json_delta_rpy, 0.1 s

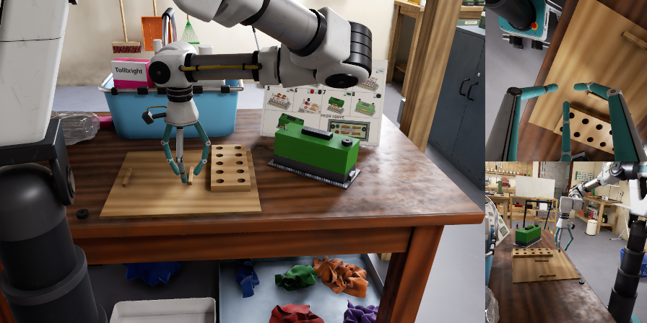R 348 -288 92, 0 0 -100, 94 -33 0, 39, tips 0 -26 199, 22 12 199, -23 13 199. Base. Camera -524 -159 596, 84 -27 -47, -31 -95 0

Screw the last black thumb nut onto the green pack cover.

{"arm": {"position": {"x": 2.0, "y": 27.1, "z": -4.1}, "rotation": {"roll": 0.1, "pitch": -0.1, "yaw": 6.8}}}
